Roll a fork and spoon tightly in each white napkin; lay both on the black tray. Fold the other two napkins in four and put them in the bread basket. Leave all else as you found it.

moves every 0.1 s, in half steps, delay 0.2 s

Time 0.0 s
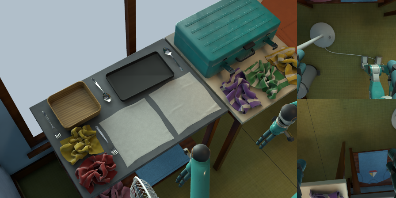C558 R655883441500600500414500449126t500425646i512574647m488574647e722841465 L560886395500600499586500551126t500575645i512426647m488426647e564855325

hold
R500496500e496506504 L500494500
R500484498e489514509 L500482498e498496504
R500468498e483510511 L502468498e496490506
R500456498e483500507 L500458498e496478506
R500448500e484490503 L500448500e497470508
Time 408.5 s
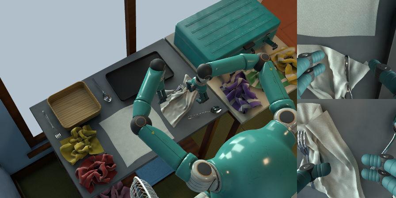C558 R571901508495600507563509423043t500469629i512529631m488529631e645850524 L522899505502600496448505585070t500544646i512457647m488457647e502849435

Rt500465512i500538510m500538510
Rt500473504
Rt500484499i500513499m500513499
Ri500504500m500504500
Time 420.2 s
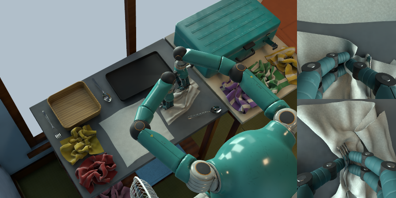C558 R557914531512598483558479421003t500490643i512511644m488510645e618857513 L534916501501600498448502585000t500507645i512497647m488497647e501859434

Rt500505498m500494498
Rt500505498i500495499
Rt500505498m500494498
hold
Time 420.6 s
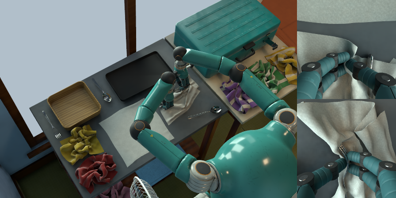C558 R557914531512598483558479421000t500492643i512509645m488508645e618857513 L534916501501600498448502585000t500507645i512497647m488497647e501859434

Rt500506498i500495498m500494498
hold
Ri500494498m500493498
Rt500507497m500493497
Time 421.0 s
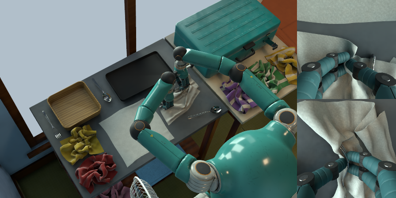C558 R557914531512598483558479421000t500493643i512509645m488508645e618857513 L534916501501600498448502585000t500507645i512497647m488497647e501859434

Ri500493498
Rt500508497i500493497m500492497
hold
hold
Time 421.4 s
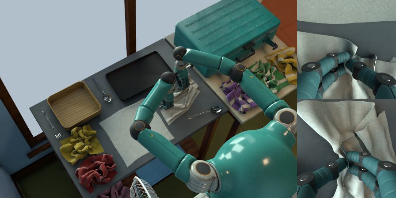C558 R557914531512598483558479421000t500493643i512508645m488507645e618857513 L534916501501600498448502585000t500507645i512497647m488497647e501859434

Rt500509496i500492497m500491496
L500500500
hold
Ri500491496
hold
Rt500514493i500488494m500487494 Lt500476486i500518490m500519490
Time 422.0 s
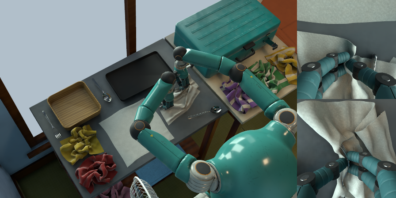C558 R557914531512598483558479421000t500493643i512508646m488507646e618857513 L534916501501600498448503585000t500507645i512497647m488497647e501859434

Rt500517491i500485493m500484493 Lt500488492i500507494m500507494
Lt500505499i500491499m500492499
Rm500484492 Lt500514500i500484500m500484500
Rt500517490i500485493 Lt500516501i500483501m500483501
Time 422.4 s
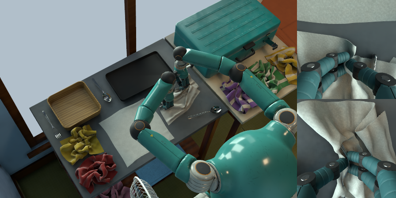C558 R557914531512598483558479421000t500494643i512508645m488507646e618857513 L534916501501600498448503585000t500507645i512496646m488496646e501859434

Li500488501m500487501
Lt500505500i500495500m500495500
Li500499500
Lt500501500i500499500
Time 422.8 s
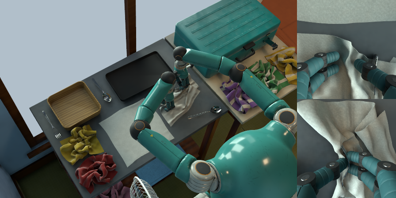C558 R557914531512598483558479421000t500494643i512508645m488507646e618857513 L534916501501600498448503585024t500521645i512480646m488480647e501859434

Lt500496499i500503499m500503499
Lt500492497i500506498m500507498
Lt500487496i500510497m500510497
Lt500490497
Lt500506503i500496502m500495502
hold
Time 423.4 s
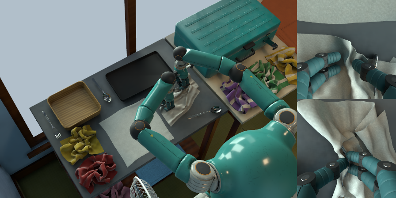C558 R557914531512598483558479421000t500494643i512508645m488507646e618857513 L534916501501600498448503585013t500515643i512484645m488485645e501859434

hold
hold
hold
Li500499500
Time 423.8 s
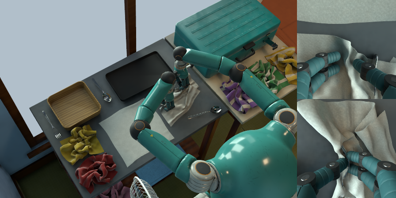C558 R557914531512598483558479421000t500494643i512508645m488507646e618857513 L534916501501600498448503585021t500519645i512482646m488481646e501859434

Lt500502500
R500498500 L500496500
R500496500 L500488498
R498492500 L500478498
R498490498 L500472500t500499500
R498488498 L498470500
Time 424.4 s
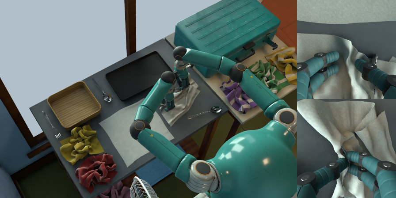C558 R557914531512598483558479421000t500494643i512508645m488507646e618857513 L534915500501600498448503585024t500522645i512480646m488480647e501858434

R498490500 L496472500
R498490498498500498500 L492474499498498498500
R496488496 L484476501498496498500
R496488496498500498500 L476476500498496500500
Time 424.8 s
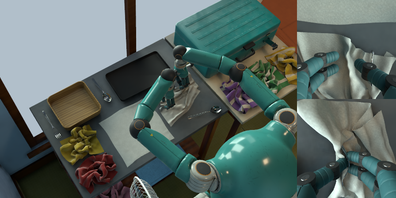C558 R556912531512598483558479421000t500494643i512508645m488507646e617856513 L534909500501600498448503585024t500521645i512480646m488480647e501855434

R498488494 L474478502498496500500
R499488492496500500500 L474482504496496498500
R498486494496500498500 L473486506496494498500
R496486494 L475490512496494498500
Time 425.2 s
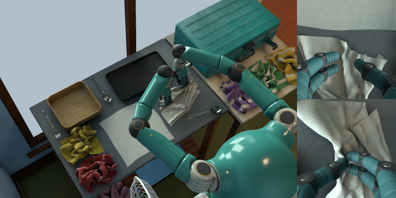C558 R556909530514597482557477421000t500494643i512508645m488507646e616855512 L529904500502600496446504584024t500521645i512480646m488480647e500852434

R496488494498500498500 L477492514496496498500
R498490496 L481494515498496498500
R500492496 L485496513
R500494498 L491498507498498500500
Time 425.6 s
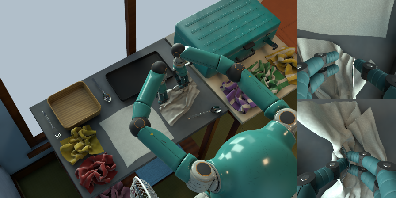C558 R555907529515597480557475422000t500494643i512508645m488507646e614854510 L524902503505600493443508582024t500521645i512480646m488480647e501851435

L498500502498500500500
hold
hold
hold
